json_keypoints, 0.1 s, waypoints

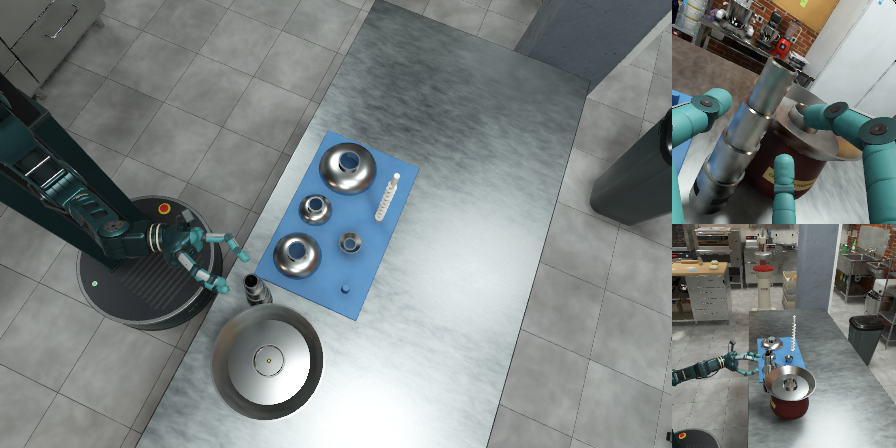R 540 49 1088, 100 -1 0, -1 -100 0, 61, tips 0 -54 153, 23 13 153, -30 17 153. Base. Camera 802 -28 2019, -15 31 -94, 82 58 6
{"arm": {"points": [420.4, 49.6, 1088.1, 540.7, 89.0, 1087.4, 540.1, 8.2, 1087.6], "thumb": [0.0, -54.3, 152.7], "index": [23.4, 13.5, 152.6], "middle": [-30.3, 17.5, 153.0]}, "base": [0.0, 0.0, 0.000]}

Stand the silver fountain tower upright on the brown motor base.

{"arm": {"points": [448.7, 51.2, 1088.4, 568.8, 91.2, 1087.5, 568.6, 10.6, 1087.8], "thumb": [0.0, -54.5, 153.5], "index": [23.4, 13.3, 152.7], "middle": [-30.4, 17.4, 153.0]}}
